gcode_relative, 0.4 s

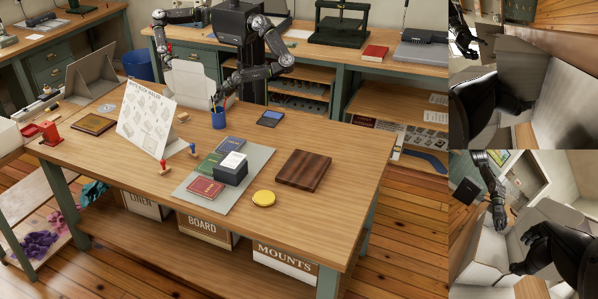R 499 -93 137, 14 45 -88, 23 85 47, 49, tips 13 9 105, 18 71 106, 3 70 105, -10 70 102, -23 69 92. L 499 149 23, 66 2 -75, -10 99 -6, 0, tips 13 -32 104, 18 -41 105, 4 -42 104, -11 -41 102, -22 -41 91. Base. Camera 2040 1519 1155, -62 -53 -58, -61 79 -7

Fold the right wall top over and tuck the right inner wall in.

T1 G91 G1 X34.5 Y-52.9 Z-25.1 A-12.6 B3.4 C5.6 S35.6
T1 M100 (thumb) 0.0 4.5 -0.5
T1 M100 (index) 0.0 -1.5 -0.5
T1 M100 (middle) 0.0 -1.0 -0.4
T1 M100 (ring) 0.0 -1.4 0.0
T1 M100 (little) -0.8 -3.7 0.0
